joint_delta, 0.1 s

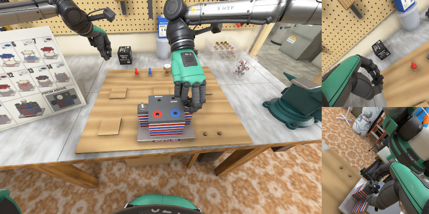R joints 116 19 -108 84 -37 111 47, 373 -63 136, -10 0 -100, -96 -28 9, 45, tips 15 17 124, 24 77 125, 7 77 125, -10 40 66, -22 39 60. L joints 117 53 -109 91 72 -59 51, 626 270 148, 9 1 -100, -99 -11 -9, 26, tips 16 -27 124, 24 -69 125, 6 -69 125, -11 -43 56, -22 -42 51. Torso joints 291. Base. Head 3 44. Camera 116 5 394, 66 4 -75, 5 -100 0

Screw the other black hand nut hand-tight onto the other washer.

R568427442529434536261501t500500500i500500500m500500500r500500499l500500500 L501500500500500499501485t502474491i498513497m500512495r500500500l501501501 B500500500 E500499
